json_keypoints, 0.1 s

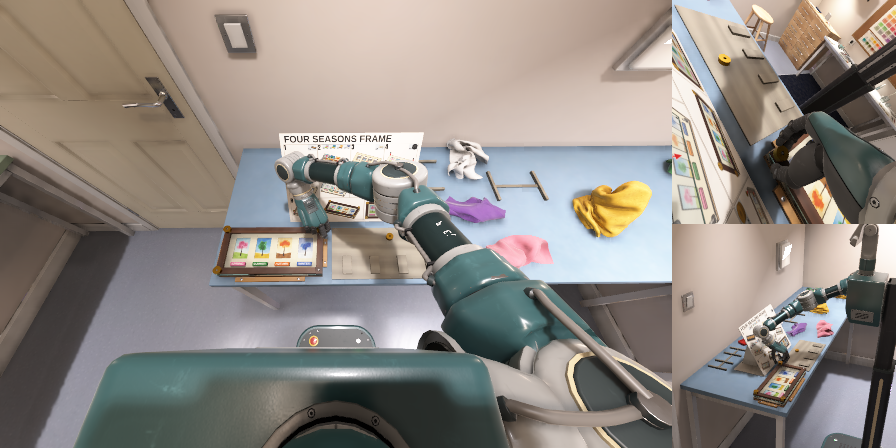R 460 54 832, 0 0 -100, -86 -51 0, 27, tips 15 26 125, 25 67 125, 7 69 125, -10 40 64, -21 39 58. Base. Head 0 62. Camera 118 -1 1496, 47 0 -88, 0 -100 0
{"arm": {"points": [460.2, 53.9, 952.1, 480.3, 66.1, 832.0, 439.6, 41.9, 832.1], "thumb": [15.1, 25.5, 124.5], "index": [24.8, 66.6, 125.0], "middle": [6.8, 69.4, 125.2], "ring": [-9.7, 40.2, 64.4], "little": [-21.3, 39.3, 58.2]}, "base": [0.0, 0.0, 0.000], "head": [0.001, 1.081]}

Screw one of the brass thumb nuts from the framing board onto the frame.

{"arm": {"points": [459.4, 55.2, 950.7, 477.5, 65.6, 830.8, 442.6, 45.3, 830.6], "thumb": [15.0, 31.0, 123.7], "index": [23.9, 67.4, 124.9], "middle": [6.7, 64.4, 125.2], "ring": [-9.7, 40.2, 65.9], "little": [-21.3, 39.4, 59.8]}}
